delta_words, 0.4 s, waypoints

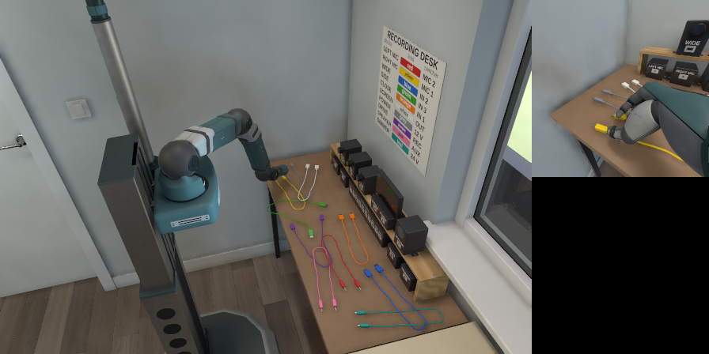R -53 1169 1558, -25 76 59, 92 0 39, 11, tips 15 29 124, 16 65 125, 7 44 75. Base. Camera 1219, -5 60 80, 100 9 0

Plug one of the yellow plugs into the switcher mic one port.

R left 9 down 15 away 19 ccw 1 close 7t500503500i500498500m500500499 B500500500
